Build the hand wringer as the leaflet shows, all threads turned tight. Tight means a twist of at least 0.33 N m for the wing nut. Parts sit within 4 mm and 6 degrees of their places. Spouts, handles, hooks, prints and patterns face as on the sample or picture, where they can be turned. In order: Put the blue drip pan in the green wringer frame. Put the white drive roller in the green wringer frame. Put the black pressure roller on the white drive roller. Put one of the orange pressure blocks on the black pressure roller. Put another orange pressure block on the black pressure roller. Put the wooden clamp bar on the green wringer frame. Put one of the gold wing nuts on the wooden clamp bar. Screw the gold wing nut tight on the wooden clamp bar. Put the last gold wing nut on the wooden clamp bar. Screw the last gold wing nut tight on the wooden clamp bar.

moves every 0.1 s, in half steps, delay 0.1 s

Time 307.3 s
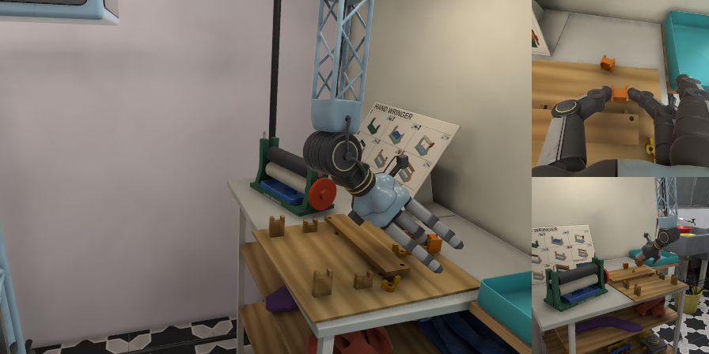C519 R578598444571567523533497406023t500475675i530599675m500521677r470599675e524437442

R447456587500494500500
R447454587500494500500
R449452586500492500500e447452542
R449450586500492500500e443450542
R450448585500492500500e441448538
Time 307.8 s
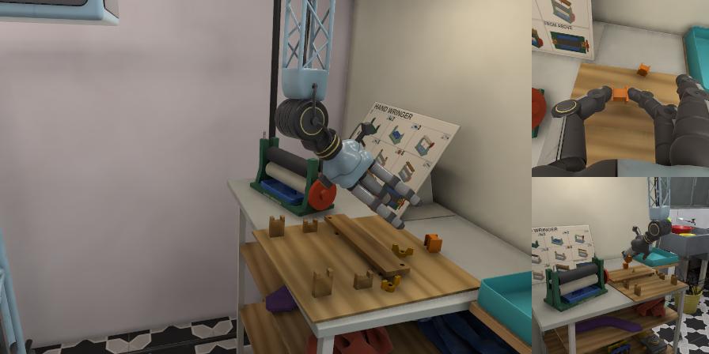C519 R565586467569567527539497408023t500475675i530599675m500521677r470599675e511424453

R450448583500494500500e441448534
R450446580500494500500e439448530
R451444582500492500500e439446526
R450444583500492500500e437446522
R451442582500494500500e436448520
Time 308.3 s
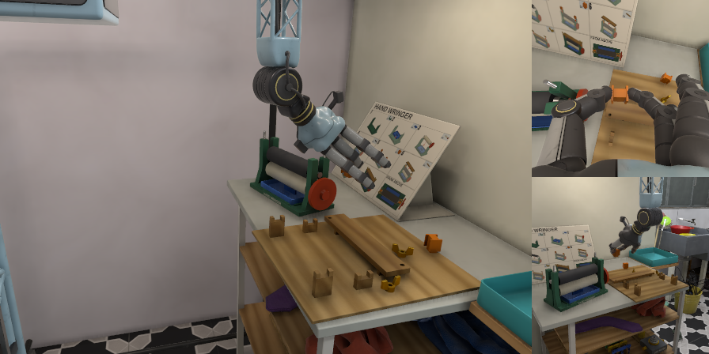C519 R552572488567567531545497411023t500475675i530599675m500521677r470599675e495410461

R451446582500494500500e435454521
R451450582502494499500e438460519
R455468571500494500500e447478519
R466484557500496500500e460490518
R478500537
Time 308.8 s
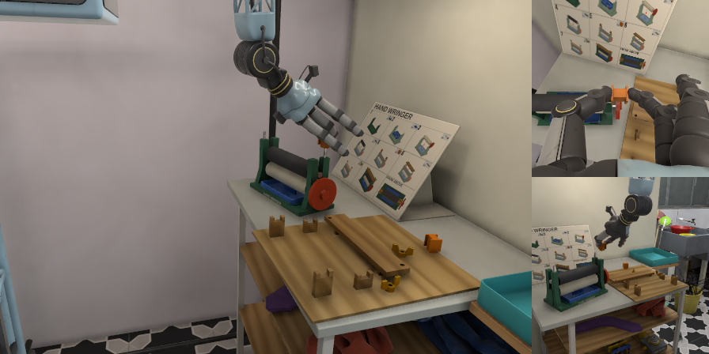C519 R540562507566567535549497413023t500475675i530599675m500521677r470599675e480402466

R489510519
R496512506
R498510501
hold
hold
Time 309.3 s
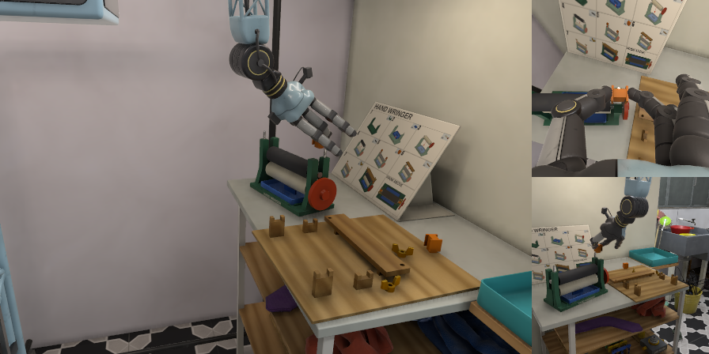C519 R538564510566567535549497413023t500475675i530599675m500521677r470599675e479404468

R500500500
hold
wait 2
R504510498
R504522500500498500500
R504530500
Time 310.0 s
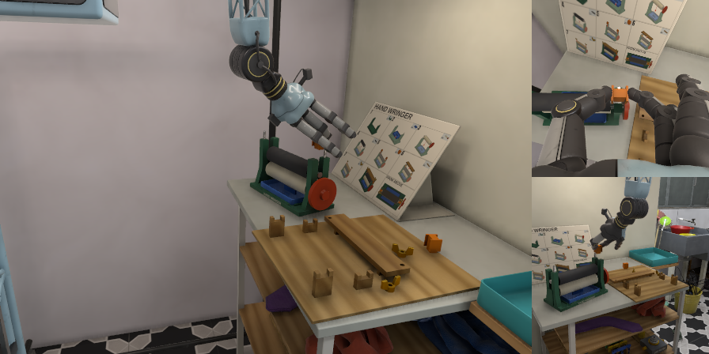C519 R539566510566567535549497413023t500475675i530599675m500521677r470599675e480406468

R503532501
R502528499
R500522500
R499520498
R499522498
